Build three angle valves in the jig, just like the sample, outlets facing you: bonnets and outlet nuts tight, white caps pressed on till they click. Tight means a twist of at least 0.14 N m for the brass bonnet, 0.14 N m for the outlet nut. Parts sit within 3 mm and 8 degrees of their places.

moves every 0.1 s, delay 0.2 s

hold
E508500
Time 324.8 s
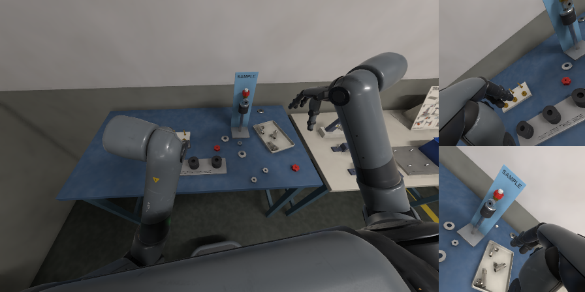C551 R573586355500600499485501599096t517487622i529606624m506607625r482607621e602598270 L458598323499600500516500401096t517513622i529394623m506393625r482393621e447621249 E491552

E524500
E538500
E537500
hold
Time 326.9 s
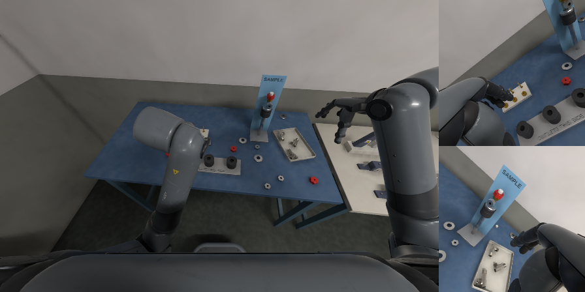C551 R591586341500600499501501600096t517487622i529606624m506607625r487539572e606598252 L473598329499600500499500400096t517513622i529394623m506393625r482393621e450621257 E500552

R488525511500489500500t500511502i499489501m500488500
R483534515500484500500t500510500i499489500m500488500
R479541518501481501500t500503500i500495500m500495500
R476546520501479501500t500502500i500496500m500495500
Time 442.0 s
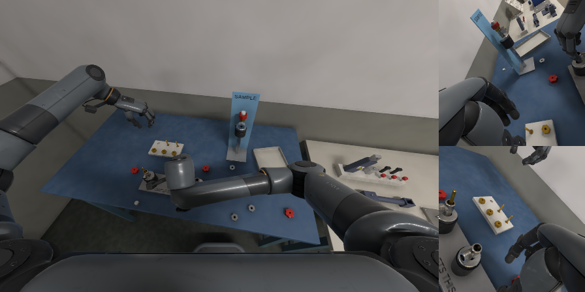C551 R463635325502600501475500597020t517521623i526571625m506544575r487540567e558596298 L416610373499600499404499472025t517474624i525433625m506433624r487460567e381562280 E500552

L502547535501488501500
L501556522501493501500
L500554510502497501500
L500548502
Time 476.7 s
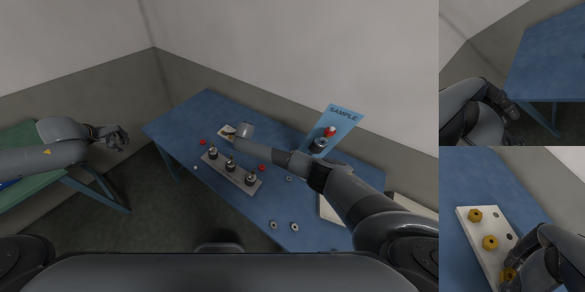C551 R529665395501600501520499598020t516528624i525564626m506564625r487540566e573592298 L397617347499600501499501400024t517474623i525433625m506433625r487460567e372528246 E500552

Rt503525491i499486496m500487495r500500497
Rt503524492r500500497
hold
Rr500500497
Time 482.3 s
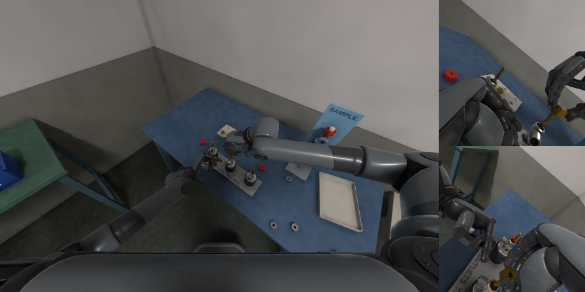C551 R514633352499600500424499565017t517529623i525563625m506563625r487542557e607570286 L497650347596526508508501400000t523456581i523453624m506456575r487460567e405613249 E500552

hold
R500503500 L504501500
R500507500 L508502500
R500510500 L510503500
R500511500 L509503501500500501500
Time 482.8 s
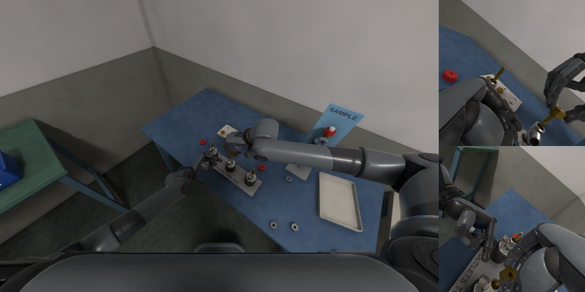C551 R514635351499600501424499565017t517529623i525563625m506563625r487542557e607571286 L498651347596526508508501400000t523456581i523453624m506456575r487460567e405613249 E500552

R500512500 L507502501
R500511500500499501500 L505501500
R500508500 L504501499
R500505500 L503501500
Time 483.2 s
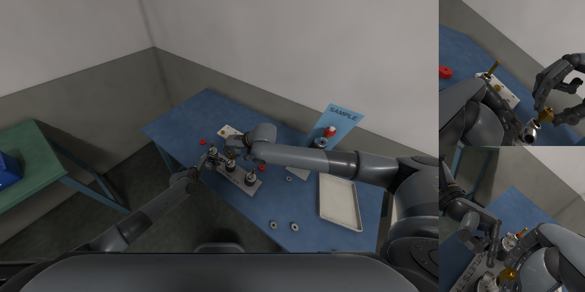C551 R514640351499600500424499565017t517529623i525563625m506563625r487542557e605573286 L501652348596526508508501400000t523456581i523453624m506456575r487460567e410616248 E500552

R500503500
hold
hold
R499501500500518500500
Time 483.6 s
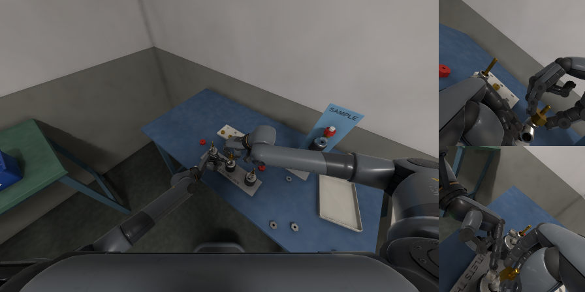C551 R514642352498600500424498565017t517529623i525563625m506563625r487542557e605574286 L503652348596527508508501400000t523456581i523453624m506456575r487460567e411617248 E500552

R499501500500535500500e493531487
R500501500500542500500 Li500501500
R500500501500543500500
R499500501500543500500
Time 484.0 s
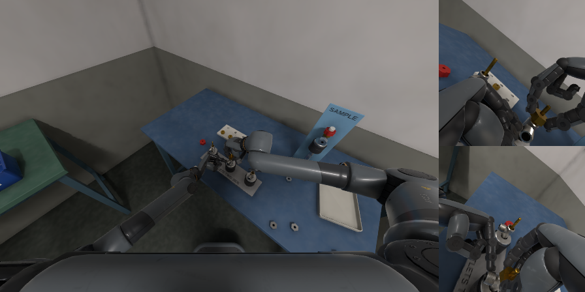C551 R514642351499600501449499586017t516529623i525563625m506563625r487542557e604581283 L503652348596527508508501400000t523456581i524452624m506456575r487460567e411617248 E500552

R499500501500540499500e472526503
R500500500501525499500
hold
hold
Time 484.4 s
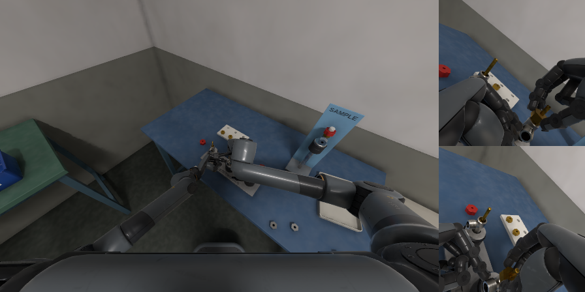C551 R514642351499600502506498600017t516529623i525563625m506563625r487542557e594595281 L503652348596526508508501400000t523456581i524452624m506456575r487460567e411617248 E500552

hold
Li500502499
Rt503523492m500488495r500501499
Rt501511497i500494498m500494498
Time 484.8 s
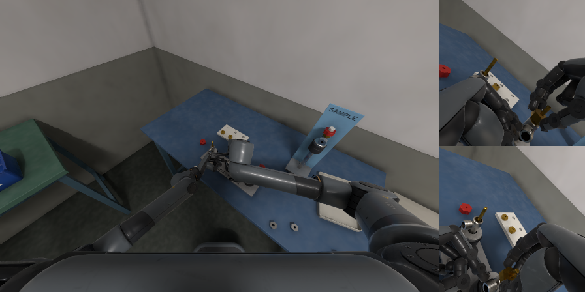C551 R514643351500600503508497600017t516529623i525563625m506563625r487542557e592596282 L503652348596527508508501400000t523456581i524452624m506456575r487460567e411616248 E500552

R500499500t500499500i500501500m500500501r500499500 Li500501500
Rm500501500r500499501
Rt500499500i500502500m500502500
Rt500499500i500502500m500502499
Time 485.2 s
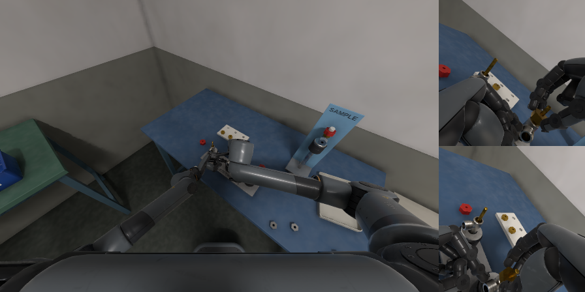C551 R514642351500600503508497600020t516527623i525564625m506564625r487542556e592596281 L503652348596527508508501400000t523456581i523453624m506456575r487460567e411616248 E500552

Rt500498500i500503500m500503500
Rt501494500i501506500m500506500r500499504
Rt501495500m500505500r500499505
Rt501498500r500499505 Li500501500
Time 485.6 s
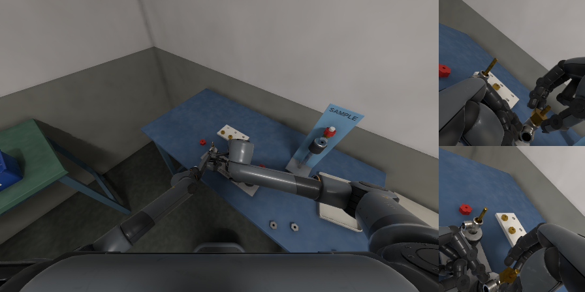C551 R514642351500600503508497600025t516525623i525567625m506567625r487542557e592596281 L503652348596526508508501400000t523456581i523453624m506456575r487460567e411616248 E500552

Rr500500506 Li500499500
Li500501500
Rr500500503
R500499500499487500500
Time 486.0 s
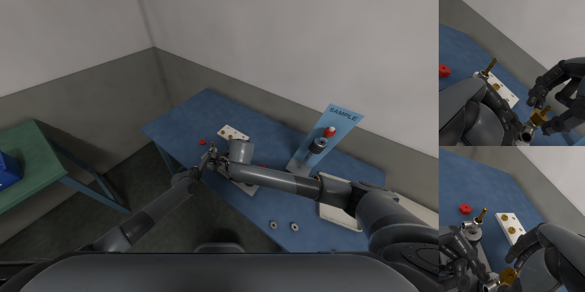C551 R514642351500600503508497600033t517522623i526571625m506571625r487540564e592596281 L503652348596527508508501400000t523456581i523453624m506456575r487460567e411616248 E500552

R500498500499466499500 Li500500501
R500497500500452499500r500500501e530465502 Li500501500
R501498499500448499500 Li500501500
R501498499500450499500 Li500501500
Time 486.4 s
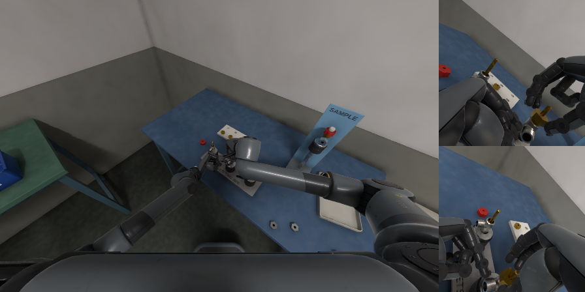C551 R514642351501600501475499597033t517522623i526571625m506571625r487540566e597592281 L503652348596526508508501400000t523456581i524452624m506456575r487460567e411616248 E500552

R500498500500454500500
R500498500499457500500
R501498501499459500500
R501498501500461501500
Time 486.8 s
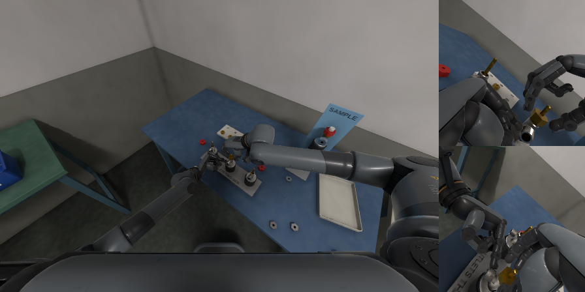C551 R514641351502600501417501556033t517522623i526571625m506571625r487540567e605574286 L503652348596527508508501400000t523456581i524453624m506456575r487460567e411617248 E500552

R500499500500460501500
R500499500500456500500
R499498500499452500500
R499499499499450500500
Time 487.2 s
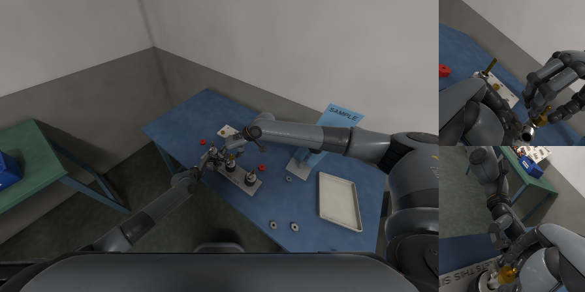C551 R514641352501600502400502498033t517522623i526571625m506571625r487540567e600564295 L503652348596527508508501400000t523456581i523453624m506456575r487460567e411617248 E500552

R499500499499448500500
R499501499500448499500
R499502500500448499500e452499521
R500502500500448499500
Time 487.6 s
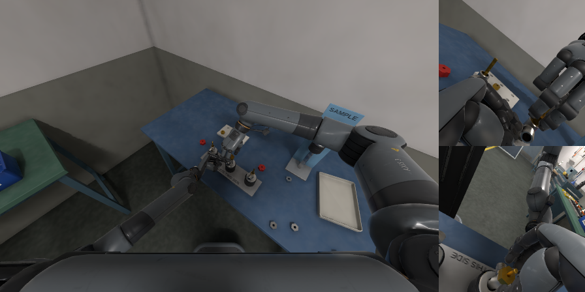C551 R514640351500600501429501430033t517522623i526571625m506571625r487540567e586568304 L503652348596527508508501400000t523456581i523453624m506456575r487460567e411617248 E500552

R500501500500456499500
R500500499500476499500
R500500499500492499500
hold
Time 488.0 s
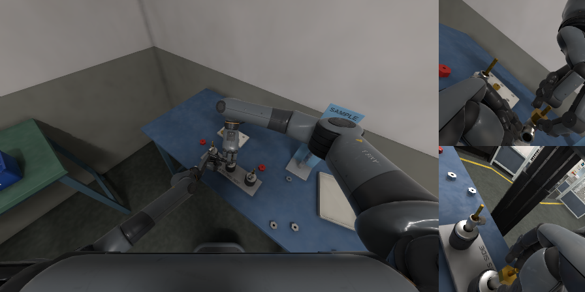C551 R514641351500600501488501401033t517522623i526571625m506571625r487540567e568568311 L503652348596526508508501400000t523456581i523453624m506456575r487460567e412617248 E500552

hold
R501501500t500504500i499494500m500495500
R501501500500499499500t500510500
R501501500t500510500i499493500m500494500
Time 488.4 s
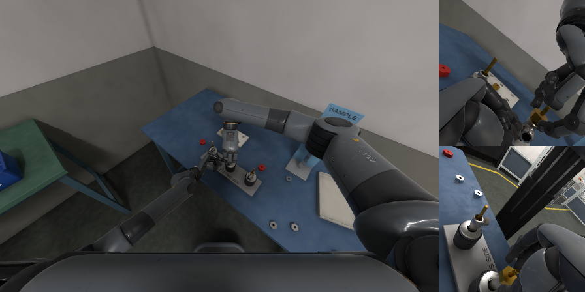C551 R514641351500600501491501400032t517522623i526571625m506571625r487540567e566568312 L503652348596527508508501400000t523456581i523453624m506456575r487460567e411617248 E500552

Rt500504500i499494500m500494500
Rt500502499i500496499m500497499
R500500500500504500500t501512496i499492497m500493497r500500497
R500501500500522500500t503523492i499489496m500490495e516500496 Li500501500
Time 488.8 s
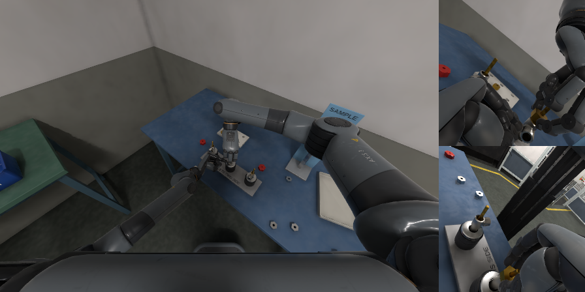C551 R515641351501600501492501400021t517528624i525565626m506565625r487540567e566568312 L503652348596526508508501400000t523456581i523453624m506456575r487460567e411617248 E500552

R500500499500541501500t503526491i499488496m500489495r500500497
R501500499500550501500i499487496m500488495r500500497e543501486
R501500499500552501500r500500497
R500500500500552501500r500500497
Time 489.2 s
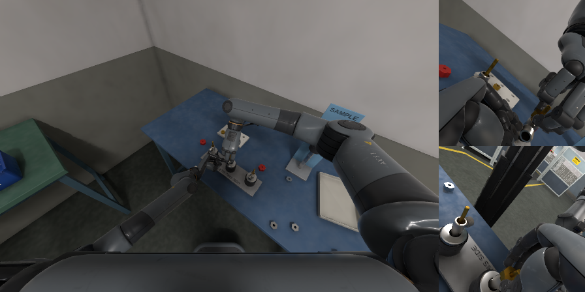C551 R515641351501600501452502412018t517530623i525563625m506564624r487541564e573569310 L503652348596526508508501400000t523456581i524452624m506456575r487460567e412616248 E500552

R499500500500552501500r500500497e543495476
R499500500500551501500
R500500501500549501500r500501497 Li500502499
R500500500501545501500
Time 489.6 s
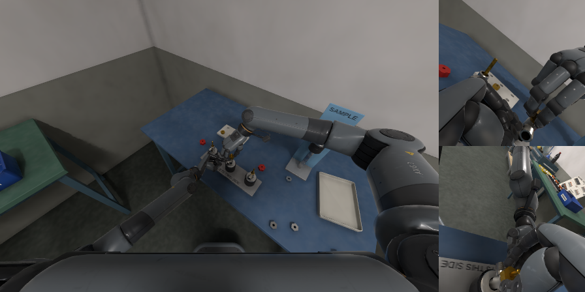C551 R514642351502600501404502471018t516530623i525563625m506564624r487541560e592568301 L503652348596526508508501400000t523456581i524452624m506456575r487460567e411617248 E500552

R499500500501541501500e520508478
R499500500501540501500r500501499e514531473 Li500501500
R499499501501542501500
R499499501501544501500
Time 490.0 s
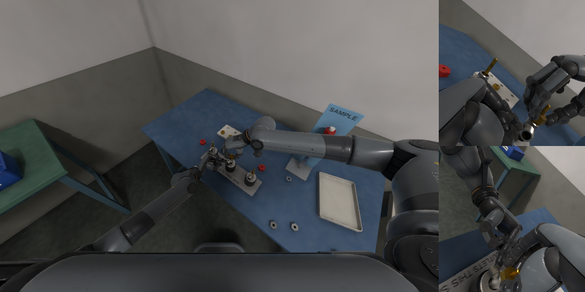C551 R515642352502600500407502536018t516530623i525563625m506564624r487542558e603567292 L503652348596526508508501400000t523456581i523453624m506456575r487460567e411617248 E500552

R499499501501546501500
R499499501502550501500
R499499502502552500500 Li500502499
R500499502501551500500e466535500
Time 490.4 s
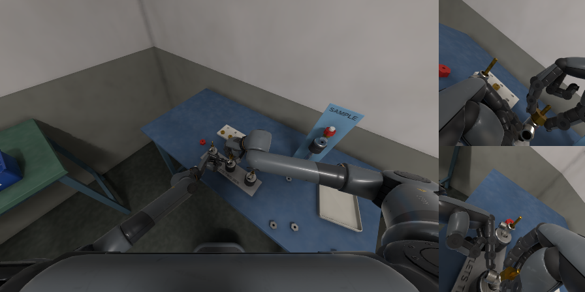C551 R514642351501600500450501587018t516530623i525563625m506564624r487542557e603583282 L503652348596527508508501400000t523456581i524453624m506456575r487460567e411617248 E500552

R500499501501535500500
R499499501501514499500 Li500501500
R500499501 Li500499500
Li500499500
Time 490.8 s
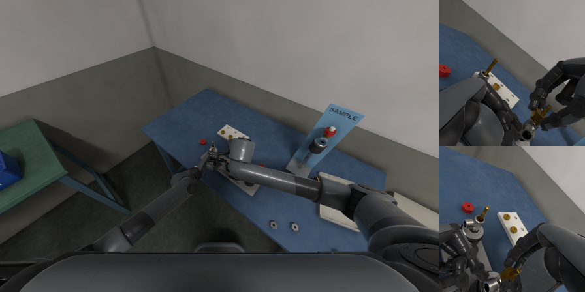C551 R514642351501600501508499600018t516530623i525563625m506565624r487542557e592597280 L503652348596526508508501400000t523457581i523453624m506456575r487460567e412617248 E500552

Li500501500
Li500500499
Rt503514496i499493498m500493497
Rt500501500i500499500m500499500 Li500502499
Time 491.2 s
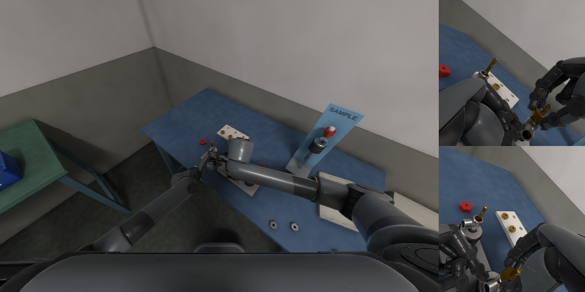C551 R514642351502600501508499600018t516530623i525563625m506565625r487542557e591598281 L503652348596527508508501400000t523456581i523453624m506456575r487460567e411617248 E500552

Rt500499500i500501500m500501500 Li500501500
Rt500499500i500501500m500502500
R500499500t500499500i500502500m500502500 Li500502500
Rt500498500i500503500m500503500 Li500501500
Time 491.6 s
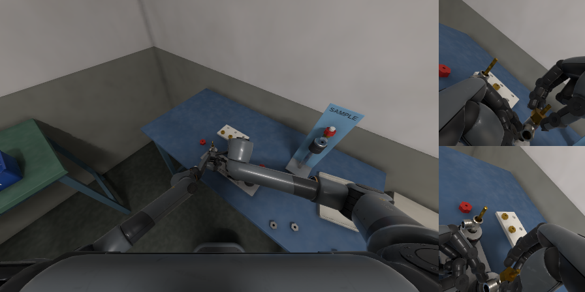C551 R514642352502600501508499600021t516527623i525564625m506566625r487542557e591598281 L503652348596527508508501400000t523456581i523454623m506456575r487460567e411617248 E500552

Rt500495500i501506500m500505500r500499503 Li500502499
Rt501495500m500503500r500499505 Li500501500
Rt501497500r500499505 Li500499500
Rr500499506 Li500501500
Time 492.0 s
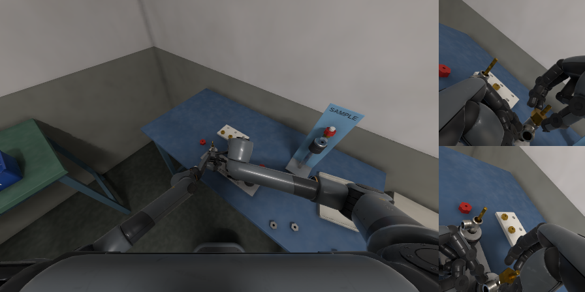C551 R514642352502600501508498600029t516524624i526569625m506570625r487542559e591598281 L503652348596526508508501400000t523456581i523455623m506456575r487460567e411617248 E500552

Rr500499505 Li500501500
hold
R500500499500490500500 Li500499500
R500499499500470500500
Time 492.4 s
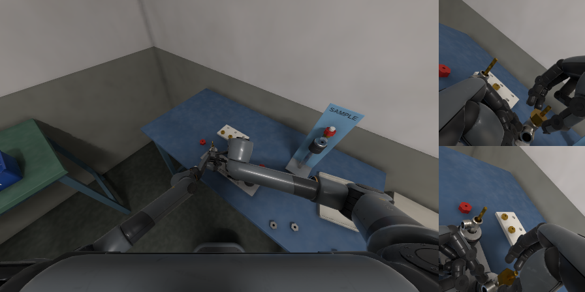C551 R514642352502600501508498600033t517522623i526571625m506571625r487540566e591598281 L503652348596527508508501400000t523456581i523453624m506456575r487460567e411617248 E500552

R500498498500455500500
R501497498500449500500 Li500499500
R501498499500450500500
R500498499499453501500
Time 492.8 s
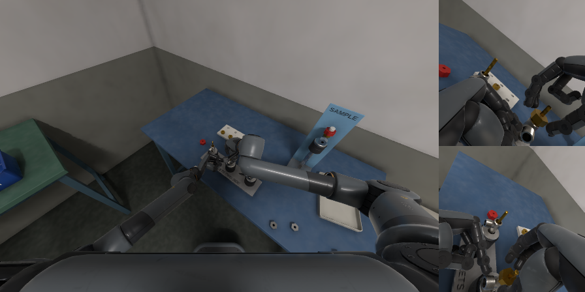C551 R514642351502600501460500592033t517522623i526571625m506571625r487540566e599591280 L503652348596526508508501400000t523456581i523453624m506456575r487460567e411617248 E500552

R500499500499456500500
R501499501500458500500
R501498501500460501500
R501498501499459500500
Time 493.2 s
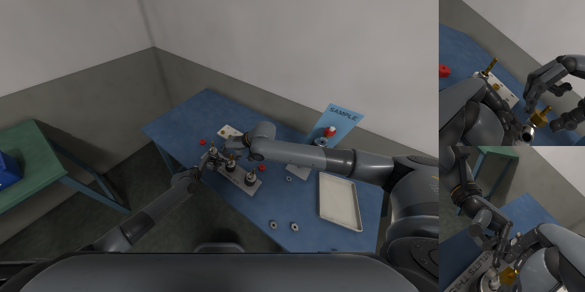C551 R514641351503600501410502545033t517522623i526571625m506571625r487540566e605574287 L503652348596526508508501400000t523456581i523453624m506456575r487460567e411617248 E500552

R500499500499455500500
R499498500499451501500
R499499500499449500500
R499500500500448500500
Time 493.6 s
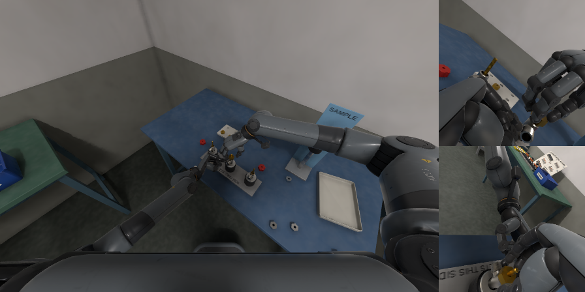C551 R515641351501600502402502481033t517522623i526571625m506571625r487540566e598568296 L503652348596527508508501400000t523456581i523453624m506456575r487460567e411617248 E500552

R499500500500447500500
R500501500499447499500e451497522
R500501500500448498500
R499501500500456499500
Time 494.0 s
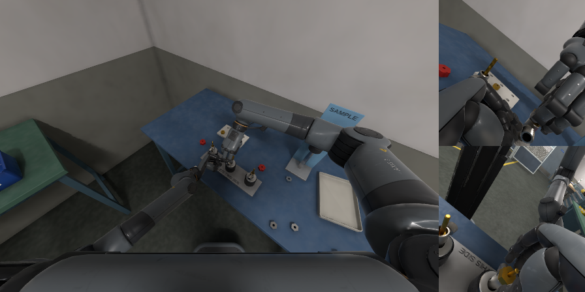C551 R514641351500600502444501417033t517522623i526571625m506571625r487540566e581571306 L503652348596527508508501400000t523456581i523453624m506456575r487460567e411617248 E500552

R499500500500476499500
R500500500500493499500
hold
R501500499
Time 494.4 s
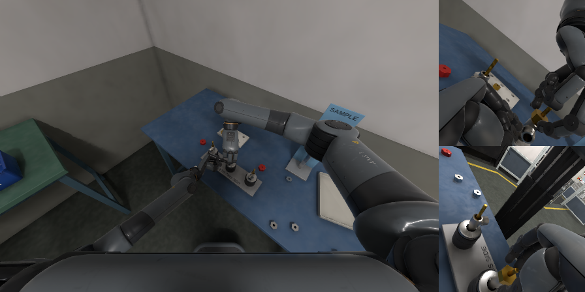C551 R514641351500600501491501400033t517522623i526571625m506571625r487540566e567570311 L503652348596526508508501400000t523456581i523453624m506456575r487460567e412617248 E500552

hold
hold
R500500500t500505500i499494500m500495500
R501501500t500510500m500494500
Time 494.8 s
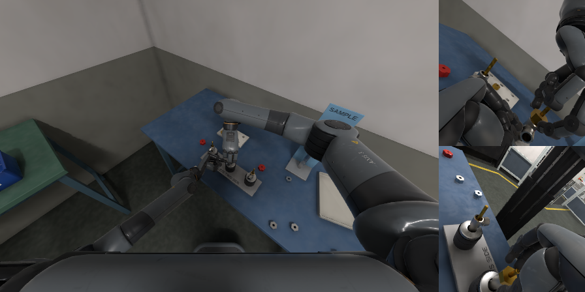C551 R514641351501600501491501400033t517522623i526571625m506571625r487540566e566570311 L503652348596527508508501400000t523456581i523453624m506456575r487460567e411617248 E500552

Rt500510500i499493499m500494499
Rt500504500i499494499m500494499
Rt501503499i500496499m500497499
R500500500500504500500t502513496i499492498m500493497r500500498
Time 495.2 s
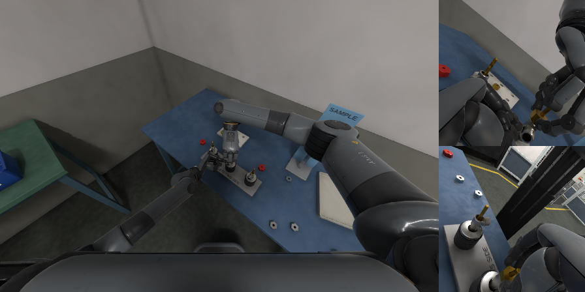C551 R514641351501600501491501400021t516529624i525565625m506566625r487540566e566570311 L503652348596527508508501400000t523456581i523453624m506456575r487460567e411617248 E500552

R500500500500522500500t503524491i499489496m500490495r500500497e515500497
R500500499500541500500t503525491i499488496m500489495
R501500499500550500500t503524491i499486496m500489496r500500497
R501500499500552501500r500500497e546500481
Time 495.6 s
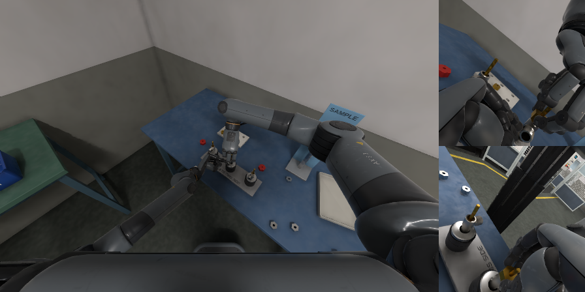C551 R515642351501600501469502405017t516530623i525564625m506563624r487540564e569570310 L503652348596526508508501400000t523456581i524453624m506456575r487460567e412617248 E500552

R500500499500552501500
R499500500500552501500i499485495r500500497
R499500500500551501500
R500501500500548501500t504522492i499486495r500501497
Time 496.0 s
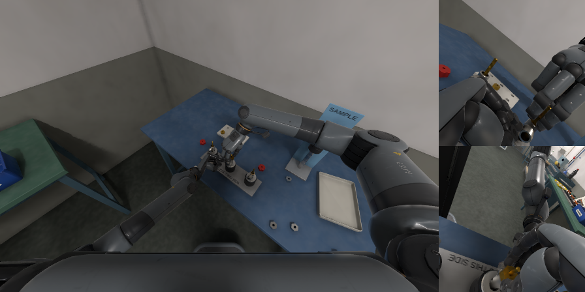C551 R514642351502600501411502454017t516531623i525564625m506563624r487540561e587570303 L503652348596527508508501400000t523456581i524453624m506456575r487460567e411616248 E500552

R500501500500545501500 Li500499501
R499500500501543501500e519511477
R498500500501542501500t504522492i499487496m500490496r500501499e513531471 Li500501500
R499499500501544501500
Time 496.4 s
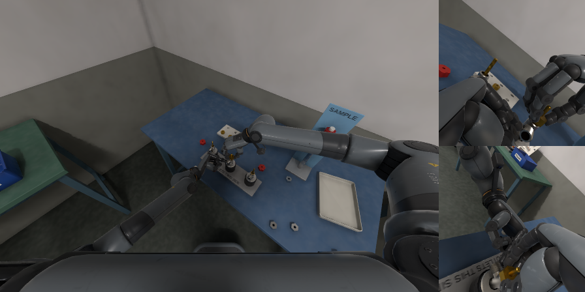C551 R515642352502600500403502523017t516530623i525564625m506563624r487541558e601568293 L503652348596526508508501400000t523456581i524451624m506456575r487460567e411616248 E500552

R499499501501546500500
R499499501501548500500
R499499501501551500500m500491497r500501499 Li500502499
R499499502501552500500t503521493
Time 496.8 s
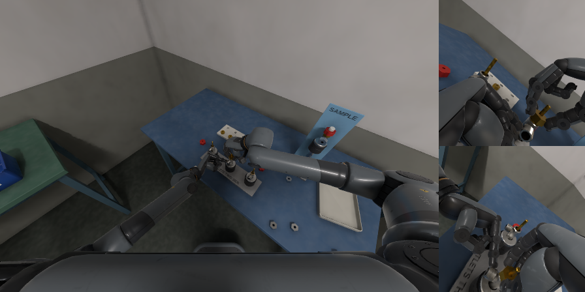C551 R514643351502600500438501579017t516530623i525564625m506563624r487542557e603583282 L503652348596527508508501400000t523456581i524452624m506456575r487460567e411616248 E500552

R499499502501549500500
R499499500501531500500i499487496m500491496
R500499500501511499500 Li500501500
Li500499500
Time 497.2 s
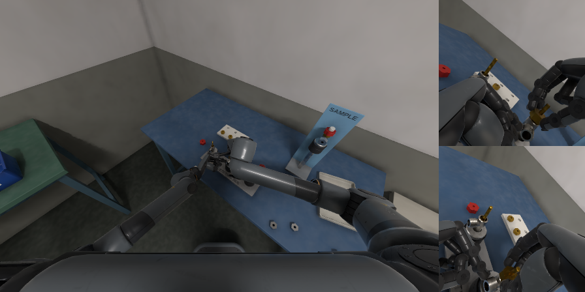C551 R514643351501600500505500600017t516530623i525564625m506563624r486543556e591600278 L503652348596527508508501400000t523456581i523453624m506456575r487460567e411617248 E500552

Rt504520494i499488496 Li500499500
Li500501500
Li500501500
Rt502510497i500494498m500496498
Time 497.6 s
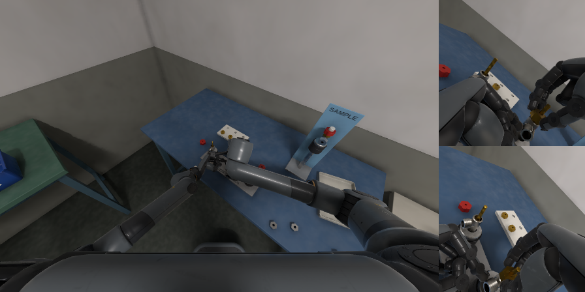C551 R514643351502600501509499600017t516530623i525564625m506563624r486543556e589601278 L503652348596527508508501400000t523456581i524453624m506456575r487460567e411617248 E500552

Rt499500500i500500501m500500501
Rt500499500i500501500m500501500
R500499500t500499500i500502500m500502500
Rt500499499i500502499m500502499
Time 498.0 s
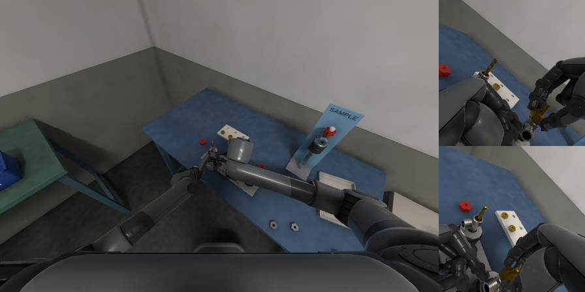C551 R514643351502600501509499600019t516528623i525565625m506564625r486543556e589601278 L503652348596527508508501400000t523456581i524452624m506456575r487460567e411617248 E500552

Rt500498500i500503500m500503500
Rt501494500i501505500m500506500r500499504
Rt501495500m500505500r500497506
R500500500t501497500r500498507
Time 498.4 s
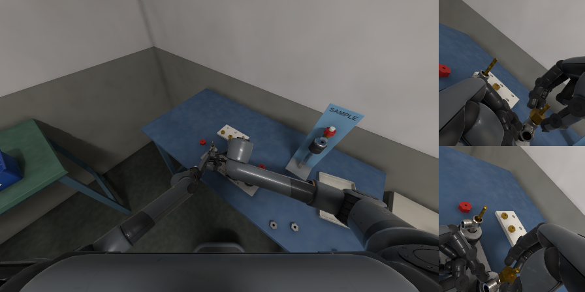C551 R514642351502600501509499600024t516526623i525567625m506567624r486543556e589601278 L503652348596527508508501400000t523456581i524453624m506456575r487460567e411617248 E500552

Rr500499506
Rr500500504
Rr500500503
R500499500500489500500
